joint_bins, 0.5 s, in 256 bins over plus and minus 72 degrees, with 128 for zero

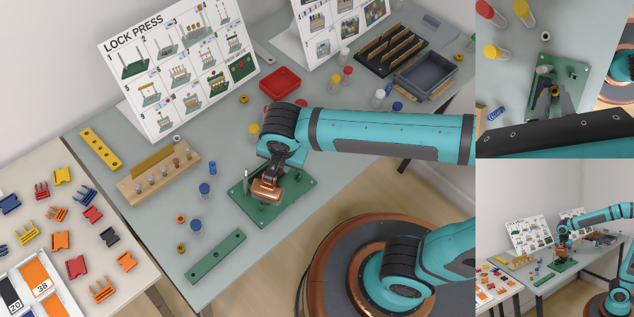R joints -8 -17 127 -13 71 -85, 463 9 80, 2 -21 -98, -99 -12 0, 18. Camera 304 525 949, 26 -47 -84, -88 -48 0

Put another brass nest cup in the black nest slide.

129 129 129 127 125 125 1
